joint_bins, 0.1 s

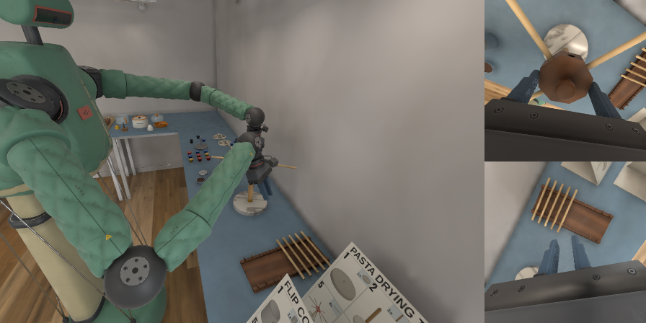R joints 48 45 -50 110 38 -105 -93, 795 -312 290, 32 -29 -90, -68 -73 -1, 23. L joints 81 24 -89 91 82 -87 86, 819 -17 294, 0 0 -100, 33 -94 0, 83. Torso joints 870. Base. Camera 533 -930 789, 22 85 -48, 97 -23 3

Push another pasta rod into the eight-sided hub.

127 126 128 118 124 129 135 53 128 128 128 128 128 128 116 170 128 128 128 128
